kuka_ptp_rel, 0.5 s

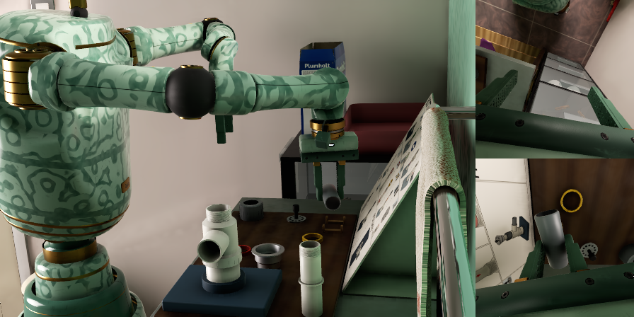R joints 96 15 -94 58 -122 99 96, 623 -121 94, 1 0 -100, -99 -12 -1, 31. L joints 104 53 -95 135 123 -105 115, 364 192 153, 0 0 -100, 0 100 0, 110. Torso joints 269. Base. Camera 634 -1375 514, -15 95 -26, 99 14 -6

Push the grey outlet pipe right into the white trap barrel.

R: PTP_REL {A1 10.70, A2 17.95, A3 -4.30, A4 20.35, A5 4.96, A6 4.15, A7 -37.01}
R: GRIP(20.6)
